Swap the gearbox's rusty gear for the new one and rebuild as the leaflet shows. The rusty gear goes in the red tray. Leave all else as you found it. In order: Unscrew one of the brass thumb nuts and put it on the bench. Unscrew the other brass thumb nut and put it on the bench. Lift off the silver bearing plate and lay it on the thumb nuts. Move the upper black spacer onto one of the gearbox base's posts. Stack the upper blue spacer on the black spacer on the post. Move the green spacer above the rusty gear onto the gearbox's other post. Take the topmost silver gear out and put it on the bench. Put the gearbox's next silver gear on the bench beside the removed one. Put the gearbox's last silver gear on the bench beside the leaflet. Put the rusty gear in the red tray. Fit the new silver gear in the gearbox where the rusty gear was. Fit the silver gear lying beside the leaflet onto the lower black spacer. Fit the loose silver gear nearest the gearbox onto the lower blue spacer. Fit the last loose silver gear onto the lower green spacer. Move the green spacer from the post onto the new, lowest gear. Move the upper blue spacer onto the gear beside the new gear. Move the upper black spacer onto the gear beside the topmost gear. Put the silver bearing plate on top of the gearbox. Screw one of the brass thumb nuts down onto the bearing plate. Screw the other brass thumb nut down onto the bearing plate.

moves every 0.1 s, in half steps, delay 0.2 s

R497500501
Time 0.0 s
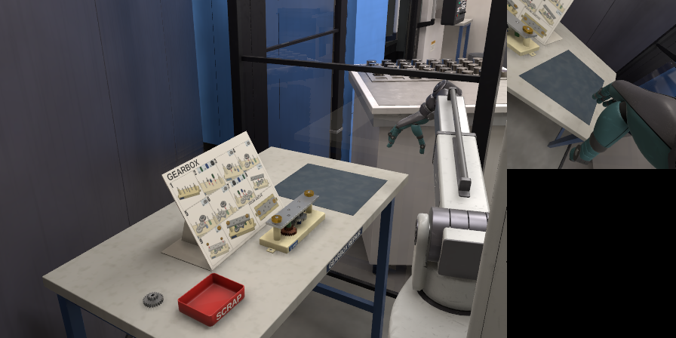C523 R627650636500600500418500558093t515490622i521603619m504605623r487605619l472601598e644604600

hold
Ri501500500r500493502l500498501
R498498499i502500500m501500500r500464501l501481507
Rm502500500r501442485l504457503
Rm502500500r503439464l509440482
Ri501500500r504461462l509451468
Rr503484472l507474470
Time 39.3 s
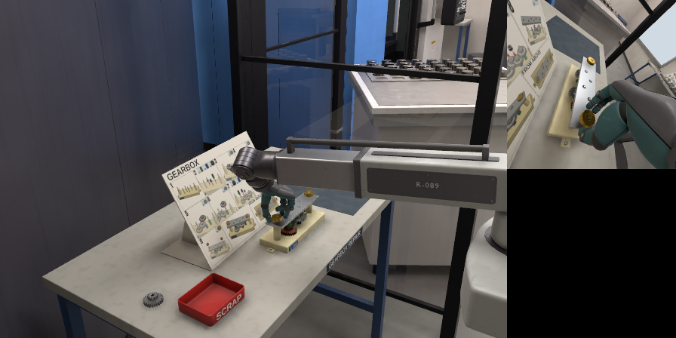C523 R511670558499600501587501550038t516521622i523574623m506574623r491532578l482532570e513617527

hold
R499500502498508499500
hold
hold
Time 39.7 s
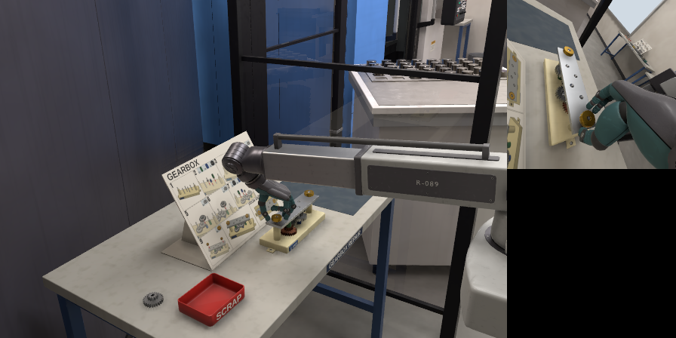C523 R511670559500600500598500520038t516521622i523574623m506574623r491532578l482532570e506618536

R501500503500498500500t499503500i500498500m500498500
R501502503500496500500t499505500i500496500m500495500
R499502502500494500500t500505500i500496500
Rt500505500i500496500m500495500
R502500501500496500500t500504500i500496500m500495500
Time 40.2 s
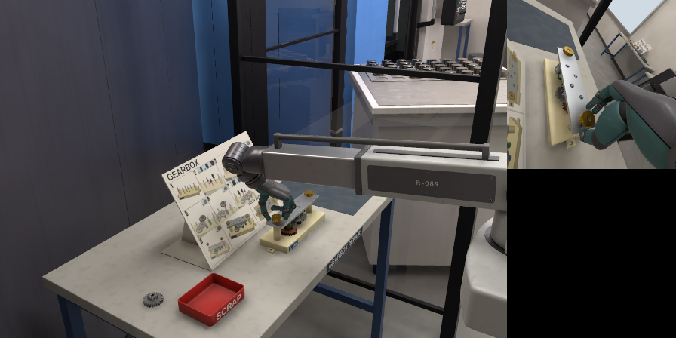C523 R511670559500600500598500521033t515524622i523572623m506572623r491532578l482532570e506618536

R502500501500492500500t500499500i500495500m500498500
R500500500500472500500t500505499i500499500
R499500502500448500500t501513496i500497499m500496498r501499496l501500498
R500500500500420500500t501519494i499493498m500492497l502499496
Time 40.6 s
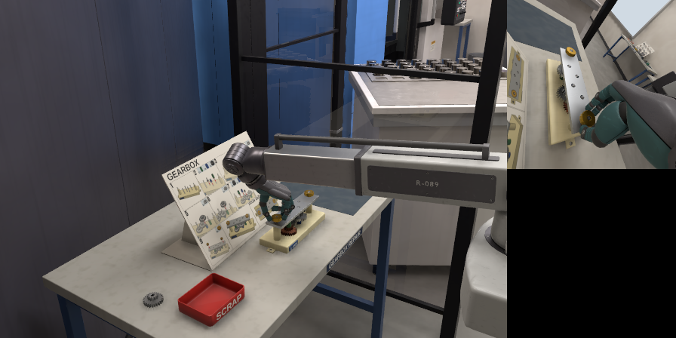C523 R511670559500600500597500525027t515525623i524568623m506568623r491532578l482532570e506618535

R502500501500400500500t501519494i499491498r500499496
R502500501500388500500i499490498m500491497r500499496l502500496
R501500503501386503500r500499496l501500496
R501500503501386503500i499491498r500499496l501499496
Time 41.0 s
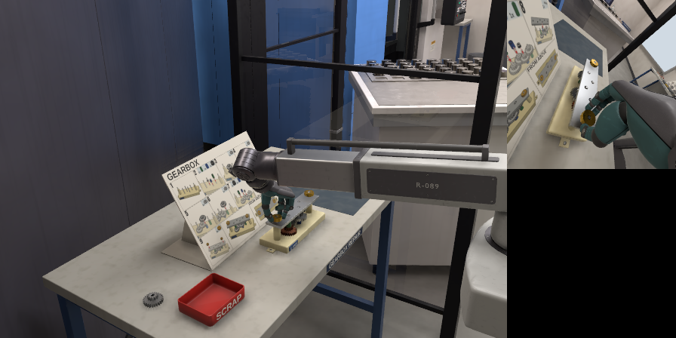C523 R511670558500600500570500571025t516528622i524568623m506567623r492531575l483531567e515617525

R501500503501386503500t501518494r500499496l501499496
R499500502501386503500r500499496l501500496
R499500502501386503500
R501500503501390503500r500499496l500500498
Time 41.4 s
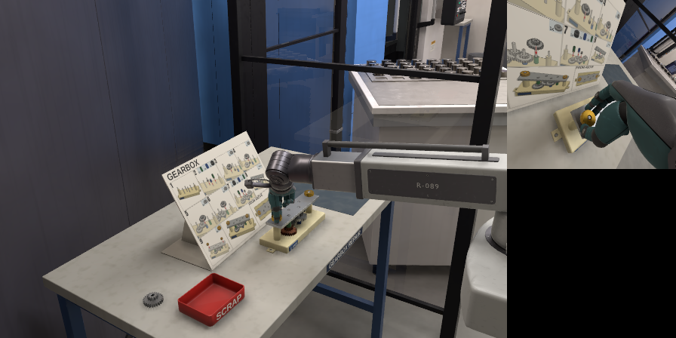C523 R511670558501600499494501600025t515528622i524567623m506567623r492530571l484530562e537617519

R501500503501396503500
R499500502499396502500t502518494r500500496l500500498
R499500502496392502500
R499500502496390502500
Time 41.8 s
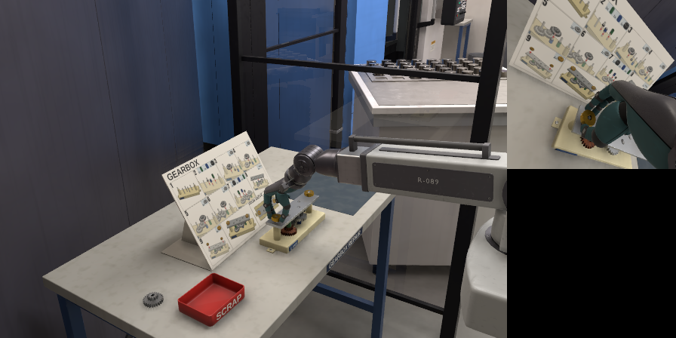C523 R511670558501600501424501565025t515528622i524567623m506567623r492529567l483530558e553617527

R499498502498388503500r500500497
R499498502496384502500
R499498502497384501500
R497498501497386501500
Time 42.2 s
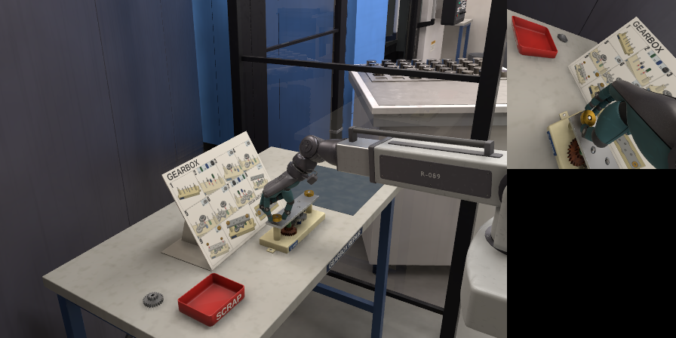C523 R511670559501600501400501492025t515528622i524567623m506568623r492529565l483531556e555617546

R497498501496386500500
R497498501497386498500
R498498499498386499500
R500498500498404499500
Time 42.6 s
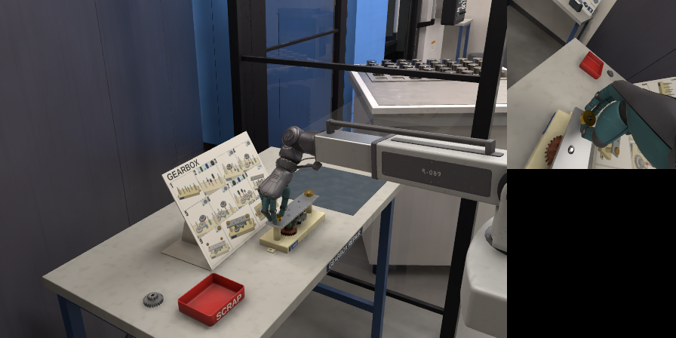C523 R511670559500600501440501420025t515528622i524567623m506567623r492529564l483531556e541617564

R500498500498432496500
R500498500498460496500
hold
hold
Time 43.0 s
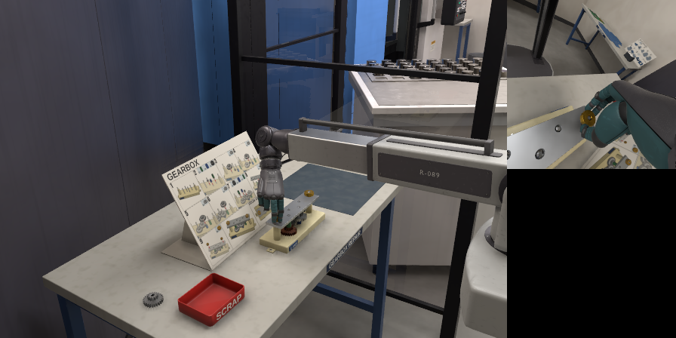C523 R511670559499600501503501400025t515528622i524567623m506567623r492529564l483531556e524617569

R500498500500502500500t502517494i498492498
R500498500500504500500t501508498i499497500m500496499r500500499
Rt500499500i501500500m500501500r500500501
R500498500500508500500i500501500r499500500
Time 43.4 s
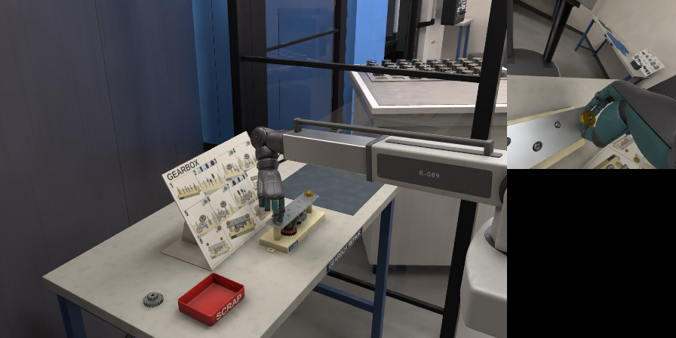C523 R511670559500600500510500401025t515528622i524567623m506567623r492529564l483531556e522618569

R500500500500528500500i500501500m500501500r500500499
R500500500500552500500t500500499i500501500m500501500r500500499
R502500501500580500500t500499500i500502500m500502500
R502500501500602500500t501496500i500504500m500504500
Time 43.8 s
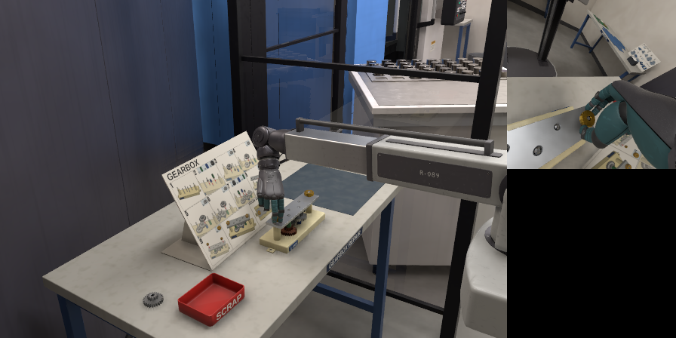C523 R511670559500600500501500400028t515525622i524569623m506569623r492529565l483531556e524617569

R502500501499612502500i500503500
R502500501499616502500r500500503l499501504
R500500500499616502500t500499500m500501500r500499506l500500505
R500500500502616501500i500501500m500501500r499502509l500501510
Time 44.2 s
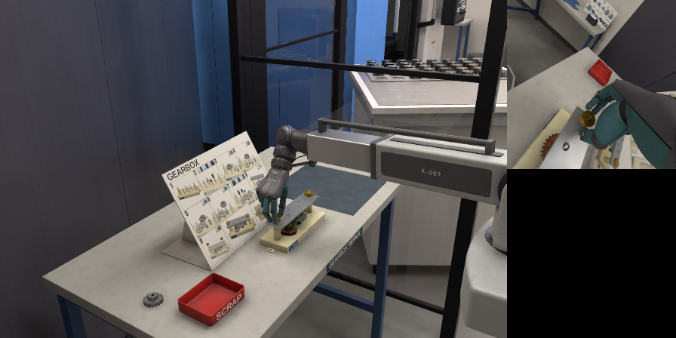C523 R511670559501600500438501422035t515522622i524572623m506572623r492529565l483531556e541617564

R500498500502614501500r499502507l500500505
R500498500502614501500r499502505l499501507
R501500503502610501500r500501503l499501506
R499500502504606500500r500501503
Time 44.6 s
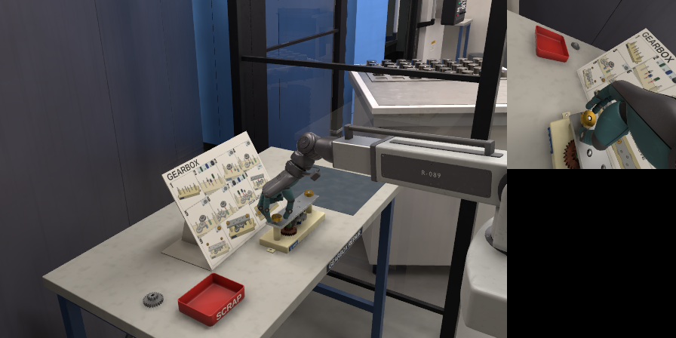C523 R511670558501600499400501494037t515521622i524573623m506573623r492530574l483531564e554617546

R498500499504604500500
R498498499503604499500
R499498502503608499500
R498500503503612499500
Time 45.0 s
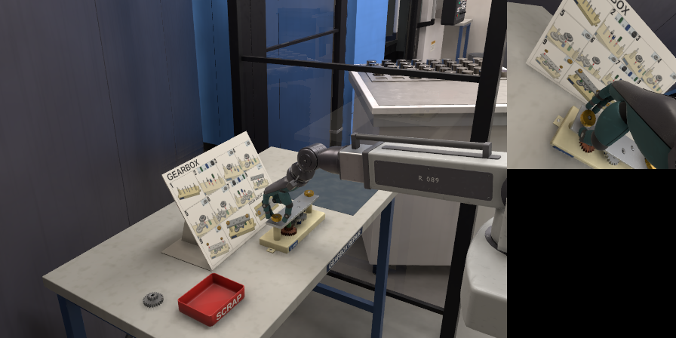C523 R511670558500600499425501567037t515521622i524573623m506573623r491531578l482532570e553617528

R496500502504614498500
R498500503502614497500
R498498503502616497500
R499498502501616498500
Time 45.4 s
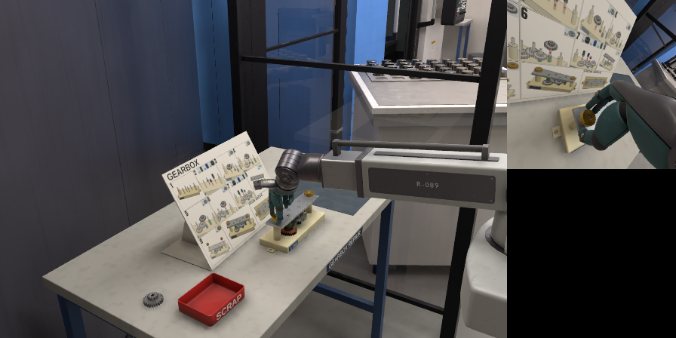C523 R511670558499600499496501600037t515521622i524573623m506573623r491531578l482532570e537617519

R499498502499614497500
R499500502498614496500
R498500503498598496500
R498500503499572497500
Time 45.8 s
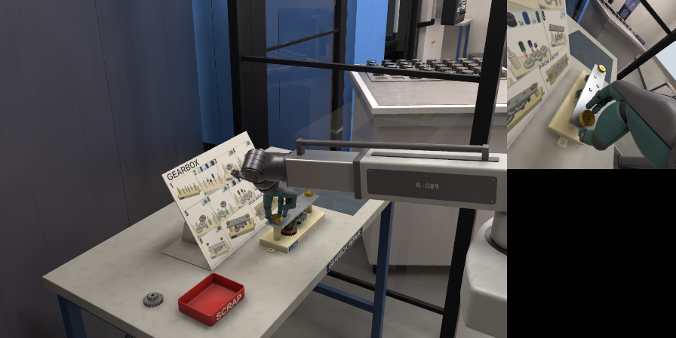C523 R511670558498600500572501569037t515521622i524573623m506573623r491531578l482532570e516617524

R501498503499542497500
R501498503499518497500
hold
hold
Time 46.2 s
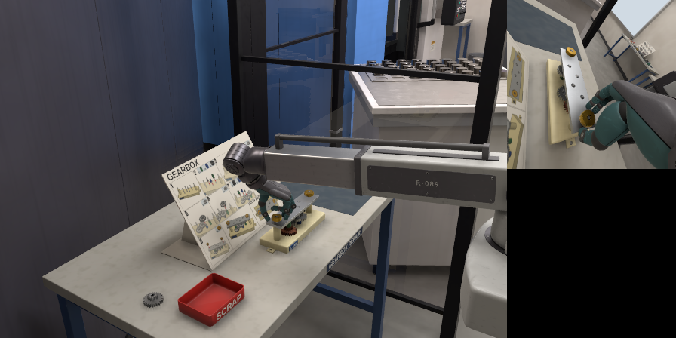C523 R511670558499600501598500522037t515521622i524573623m506573623r491531578l482532570e506617536

R499502502498498499500t500503500i499499500m500498500
R499502502499496502500t500505500i499496500m500495500
R500500500499496502500t500505500m500495500
R502498501500496500500t500505500i500496500m500495500
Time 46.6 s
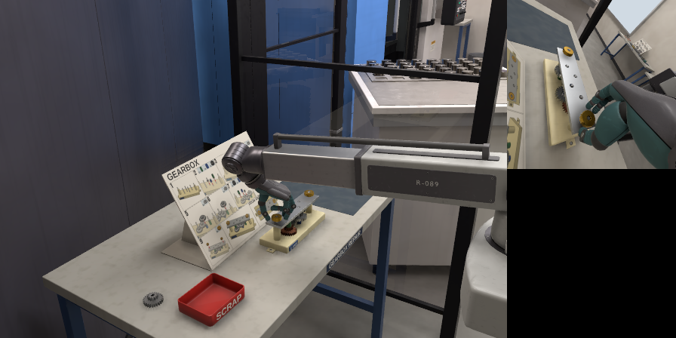C523 R511670559500600500598500520036t515522622i524573623m506573623r491531578l482532570e505618536

R501500503500496500500t499504500i500496500m500495500
R501500503500492500500t499500500i500495500m500499500
R499500502500472500500t500504499i500499500m500498499
R499502502500448500500t501512496i500496499m500495498r500499497l501500498
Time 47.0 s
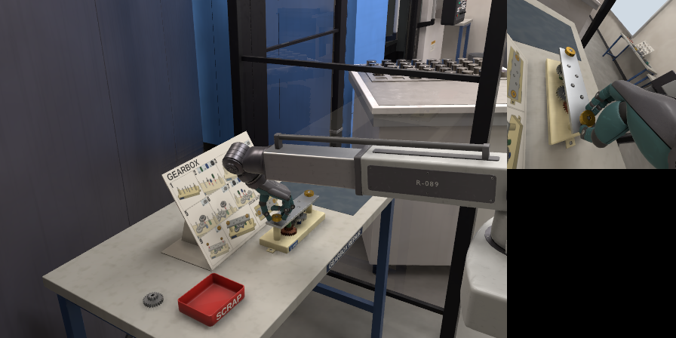C523 R511670559500600500597500523028t515526622i524569623m506568623r491531578l482532570e506617536

R500502500500420500500t502519494i499493498m500491497r500499496l502499496
R502500501500398500500t501517495r500499496
R502500501502388501500t501517494i499492498m500490496r500499496l502500496
R502500501502386501500r500499496l502500496
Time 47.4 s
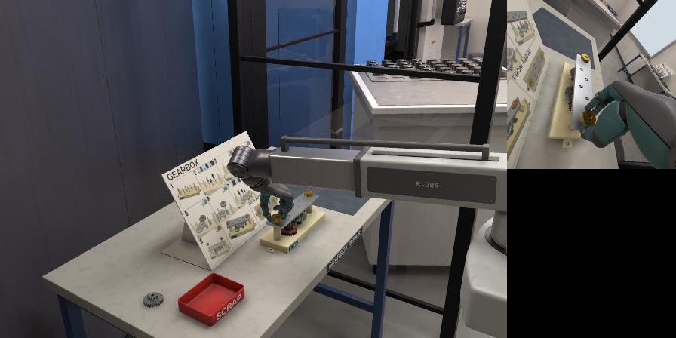C523 R511670559500600499583500556025t516528622i524568623m506568623r491531576l482532568e511617528

R502500501501386503500r500499496
R499500502501386503500m499491497r500499496l501499496
R499500502501386503500r500499496l500499496
R499498502501388503500
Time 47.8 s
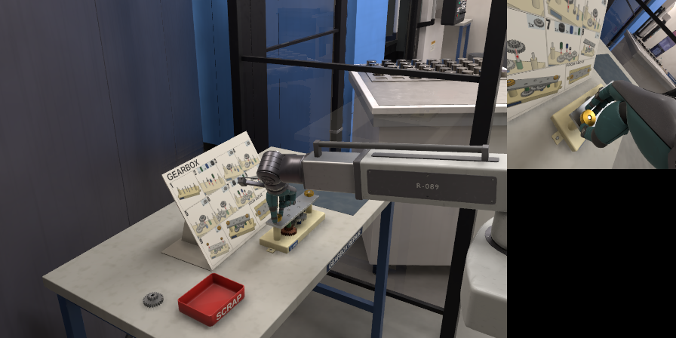C523 R511670558501600499515501599024t517528622i524567623m507567622r492529572l484531563e531617519

R501498503501392503500r500499496l500500498
R501500503499394502500r500500496
R501500503498394503500
R499498502498392503500t500516495r500500497l500501499
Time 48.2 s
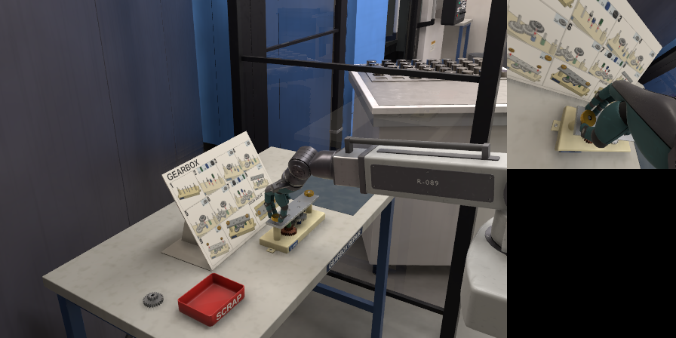C523 R511670558501600500438501578024t516528622i524568623m505567623r492528568l484530559e550617524

R499498502498392503500
R499498502496388502500
R499498502497386501500t500516495r500501498
R497498501497386501500
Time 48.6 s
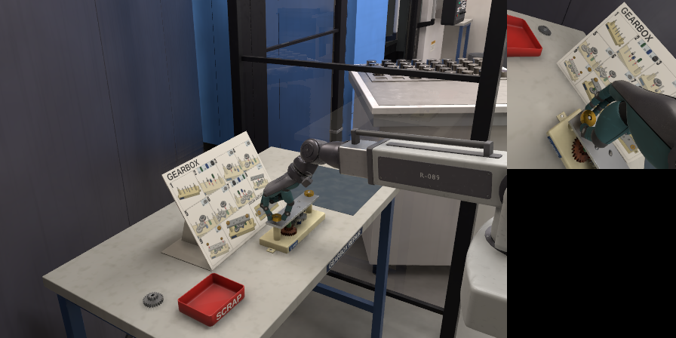C523 R511670558501600501401501512024t516528622i524568623m505567623r492528566l483531557e556617541

R497498501497386501500
R499498502496386500500
R499498502497386498500
R497498501497386498500
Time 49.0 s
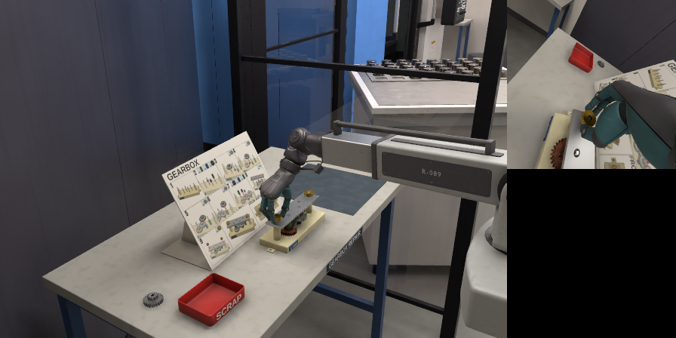C523 R511670558500600502425501434025t515528622i524567622m505567623r492529565l483531556e546617560

R497498501497404498500
R497498501497430498500
R500494500499460497500
R500492500
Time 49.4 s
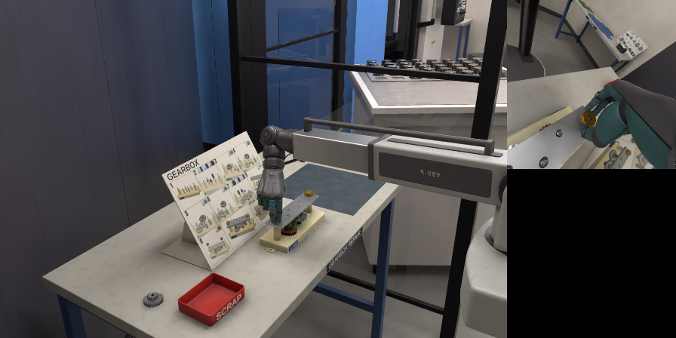C523 R511670559499600501493501400025t515528622i524567622m506567623r492529565l483531556e527617569

R500488500r500500498
R499486502498500499500t500512497i499495500m501494498
R499482502
R500482500i499495499
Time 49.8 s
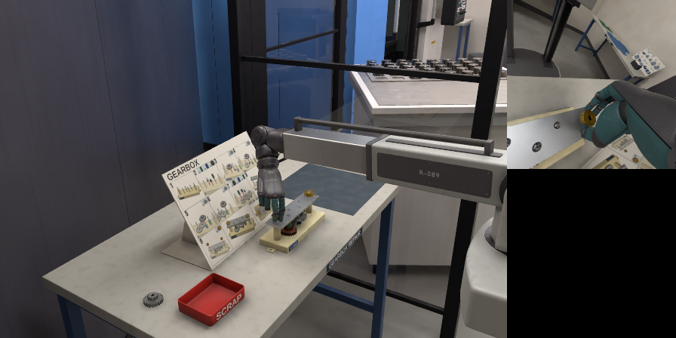C523 R511669559500600501511501401025t515528622i524567622m506567623r492529565l483531556e522616568

R500488500m500493498
hold
Rt501514495i499494498m500492497
Rt501516495i499493499m499491497
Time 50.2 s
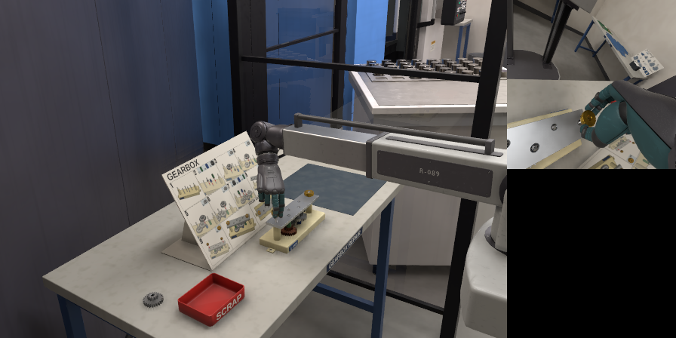C523 R511666558500600500511500401025t515527622i524567623m507568623r492529564l483531556e522614568

Rt501517494i499492498m499490496
R501484503500504500500
R502466504500510500500
R520462521500516500500
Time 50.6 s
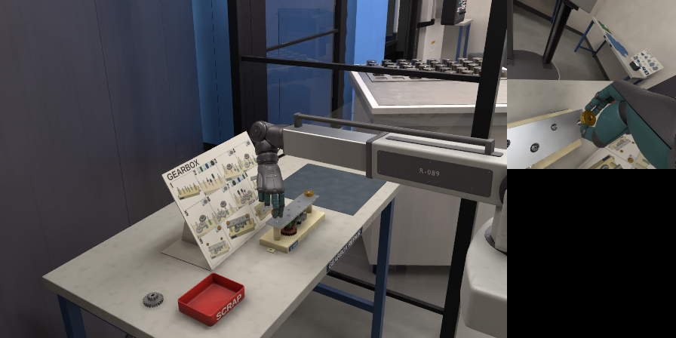C523 R511666558500600500511500401025t515528622i524567623m506568623r492529564l483531556e522614568

R542470546500522500500
R559484565500530500500
R567494575500538500500
R569498579500544500500
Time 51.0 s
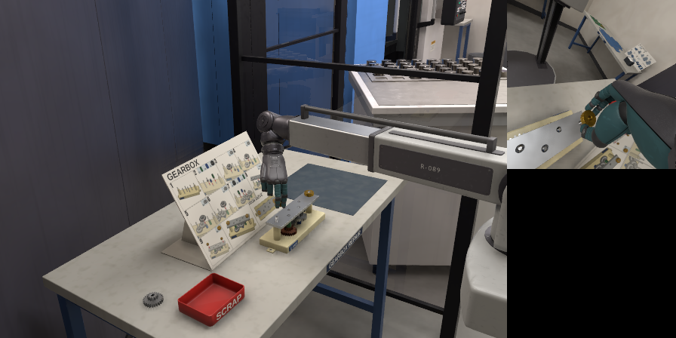C523 R515659563500600500500500400024t515528622i524567622m506567623r492529564l483531556e528608573

R569500579500546500500
R571500580500546500500
R571500580500544500500
R570500577501544498500
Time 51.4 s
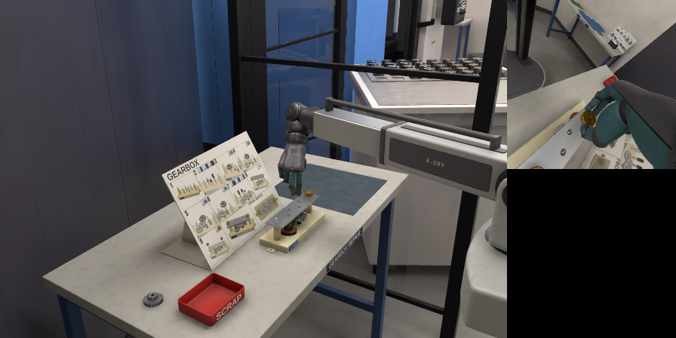C523 R530658579500600500469500405024t515528622i524567622m506567623r492529564l483531556e548607586

R570500577501546498500
R569500579501546498500
R569500579502544501500
R569500579502544501500
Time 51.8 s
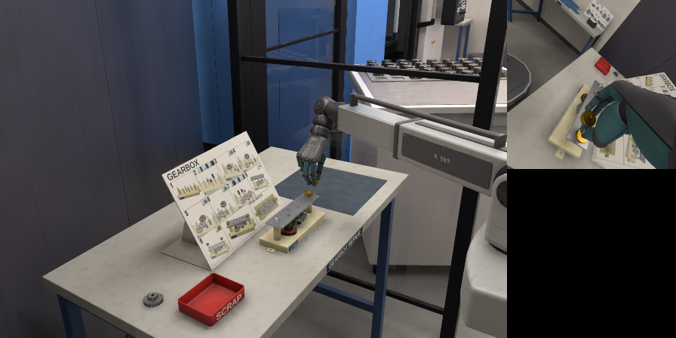C523 R545658596500600499439500421024t515528622i524567622m506567623r492529564l483531556e569607598

R570500577501546498500
R569500579501546498500t502517495i498492499
R569500579501544498500
R569500579503544499500
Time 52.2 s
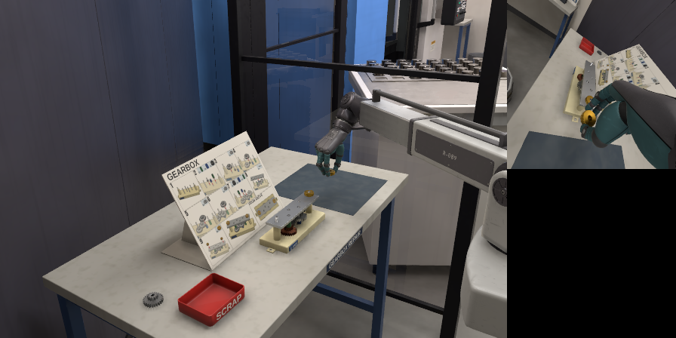C523 R560658613500600499416500445024t515528622i524567622m506567623r492529564l483531556e588608608

R568498578503546499500
R569500576500546500500
R567506575500544500500
R560522571503540499500
